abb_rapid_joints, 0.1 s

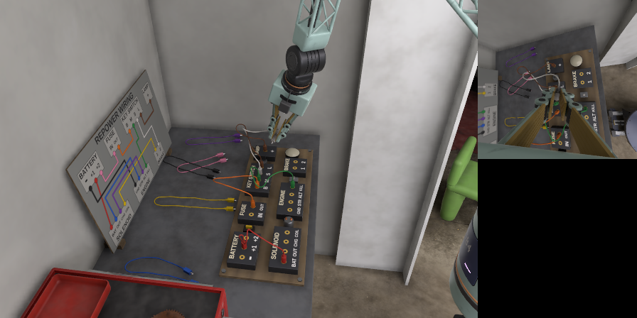R joints 34 46 122 22 -9 49, 653 -445 216, 27 -25 -93, -92 21 -32, 13. Torso joints 332. Base. Camera 528 738 1027, 17 -77 -61, -98 -18 -6
MoveAbsJ [34.0,45.9,121.6,21.6,-9.4,48.8], vmax, fine, tool0;
g_MoveTo 12.7;
Set_torso [331.9];
Set_base [0.0,0.0,0.0];

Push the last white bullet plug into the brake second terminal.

MoveAbsJ [32.4,47.1,128.4,26.2,-26.9,39.7], vmax, fine, tool0;
g_MoveTo 0.5;
Set_base [-0.3,-0.1,-0.1];
